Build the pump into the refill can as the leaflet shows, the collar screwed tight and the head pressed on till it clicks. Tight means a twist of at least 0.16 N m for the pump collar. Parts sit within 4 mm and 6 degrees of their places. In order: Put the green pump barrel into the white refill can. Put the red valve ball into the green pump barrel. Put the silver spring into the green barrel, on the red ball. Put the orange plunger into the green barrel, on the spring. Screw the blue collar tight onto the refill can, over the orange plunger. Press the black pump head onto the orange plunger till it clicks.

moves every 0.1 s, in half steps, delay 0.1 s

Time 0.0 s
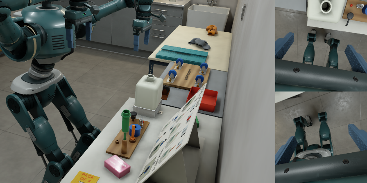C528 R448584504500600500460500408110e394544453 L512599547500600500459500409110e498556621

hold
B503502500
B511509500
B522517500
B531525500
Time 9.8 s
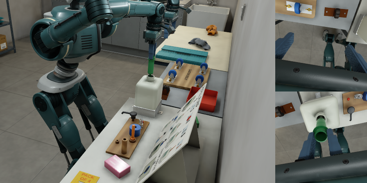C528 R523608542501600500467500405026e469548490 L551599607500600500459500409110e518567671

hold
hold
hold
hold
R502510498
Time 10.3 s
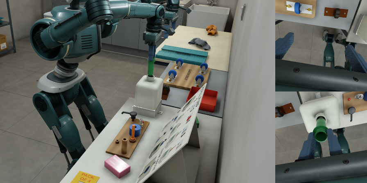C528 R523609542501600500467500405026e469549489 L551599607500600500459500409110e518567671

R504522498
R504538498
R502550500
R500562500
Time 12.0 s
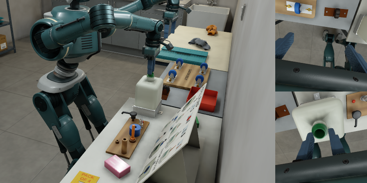C528 R523625540501600500468500405032e472555487 L551599608500600500459500409110e518567671

R480504408500500500497
R480536410e460516441
R483560425e471524452
R486580441500500502500e485534463
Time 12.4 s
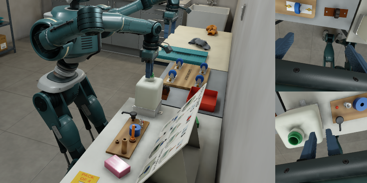C528 R520625522502600500468501405021e463556475 L551599607500600500459500409110e518567671

R489590451e494540472
R491594457
R491594463
R492590473
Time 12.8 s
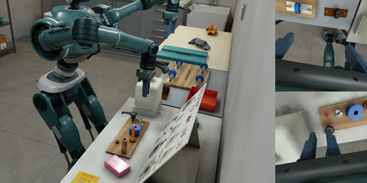C528 R518644511501600500468501405021e461564468 L551599607500600500459500409110e518567671

R495580482
R499558492
R498536498
R500516500
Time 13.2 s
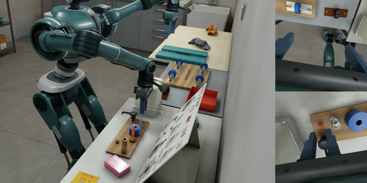C528 R517660506501600500468500405021e462573466 L551599607500600500459500409110e518567671

hold
R500500500
hold
R500502500
R502510500e506500504
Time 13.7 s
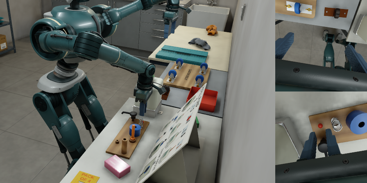C528 R517663506501600500468500405021e463574466 L551599607500600500459500409110e518567671

R504524502e510506507
R504540502
R500552500
R500546500
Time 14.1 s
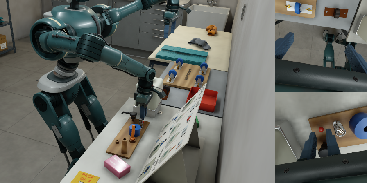C528 R517669507501600500467500405021e465576467 L551599607500600500459500409110e518566671

R500530500
R500514500
hold
hold
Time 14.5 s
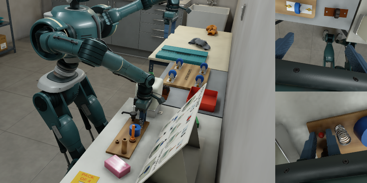C528 R517675507501600500467500405021e466580468 L551599607500600500459500409110e518566671

R498500500500500500489
hold
R500500500
hold
hold
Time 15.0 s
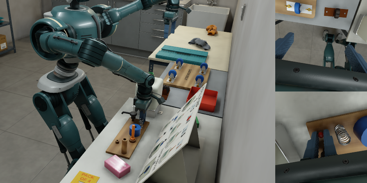C528 R517675507501600500467500405012e466580467 L551599607500600500459500409110e518566671

hold
R500488500
R500474500
R500450500
R502428500
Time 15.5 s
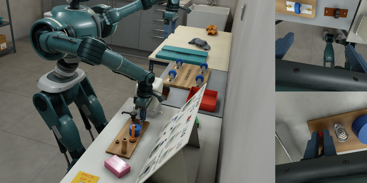C528 R517671507501600500467500405012e466579467 L551599607500600500459500409110e518566671

R502410500e478448494
R500400500e476444496
R502396500e476448498
R500398500e478454500
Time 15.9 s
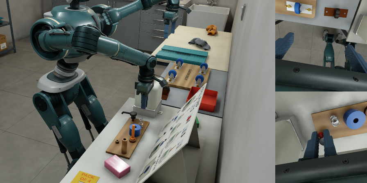C528 R517651507501600500468501405012e461569466 L551599607500600500459500409110e518566671

R500400500e478456502
R502400502e480458505
R505404514e489460513
R508414531e502464522
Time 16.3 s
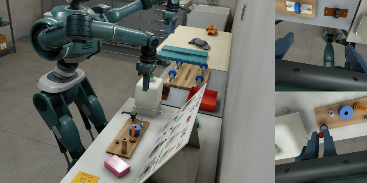C528 R517629507501600500468501405012e456559466 L551599607500600500459500409110e518566671

R514444561e523472538
R520474588e542480553
R523494600e552488562
R523498600e550492564
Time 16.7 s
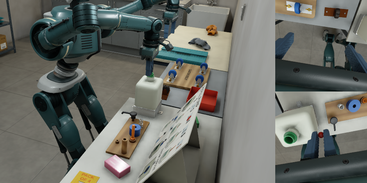C528 R520619522501600500468500405012e460553474 L551599607500600500459500409110e518567671

R518502591
R517506579
R512514551
R506520523
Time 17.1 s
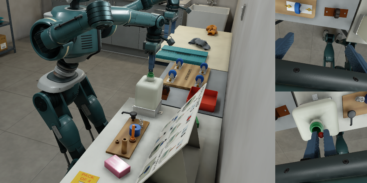C528 R524620540500600500468500405012e470552487 L551599608500600500459500409110e518566671

R502514506
hold
R498500500
hold
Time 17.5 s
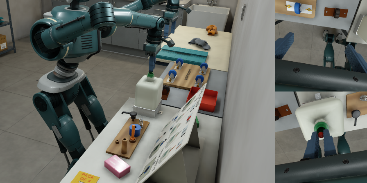C528 R524622542501600500468500405012e472554489 L551599607500600500459500409110e518566671

hold
R500508500
R498516500
R496520500
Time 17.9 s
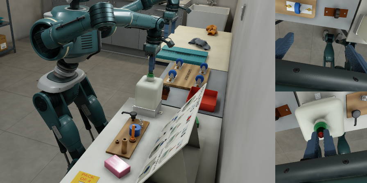C528 R524623542501600500468500405012e472554489 L551599607500600500459500409110e518567671

R498518500500500498508
hold
R498504500500500500500
hold
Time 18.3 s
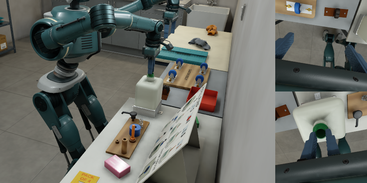C528 R524626541501600500468500405020e473555488 L551599607500600500459500409110e518567671

R500500500
hold
hold
hold
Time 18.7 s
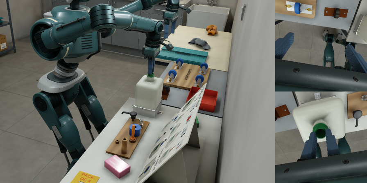C528 R524626541501600500468500405020e473555488 L551599607500600500459500409110e518567671

R500488498
R499476492500502500504
R493476463500504500500e476484476
R485484431500506500505e463488453
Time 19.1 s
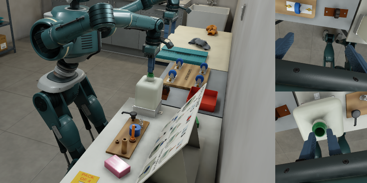C528 R523623540501600500467501406024e472554488 L551599608500600500459500409110e518567671

R478496406500508500500e452498437
R477510398500508500500e450506434
R479530402500508502500e454516439
R480550410500510502500e462524447
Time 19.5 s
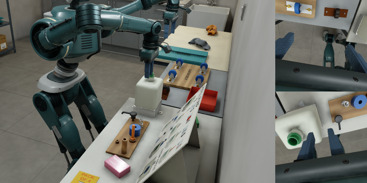C528 R519623520502600500462501408029e463553476 L551599607500600500459500409110e518566671

R483572425500510500500
R486586437500508500503
R486592445500508500500
R488592449498508500500
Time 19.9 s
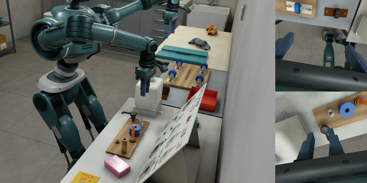C528 R516639505501600501456501410032e456561466 L551599607500600500459500409110e518566671

R491588461498506500500e501538486
R494582476500504500500e510536495
R497562488e508528497
R498540496e506518498
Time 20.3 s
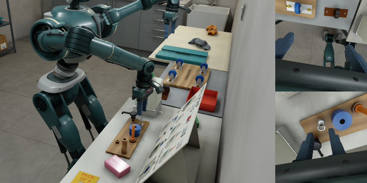C528 R515658497501600500452501412032e456569462 L551599607500600500459500409110e518567671

R500518500 L500500500
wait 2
R500500500
R500502500
R500510500
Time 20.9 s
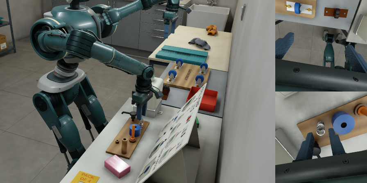C528 R515661497501600500452501412032e457572462 L551599607500600500459500409110e518566671

R502520500
R502526500
R500526502e508522501
R500516500e500518496
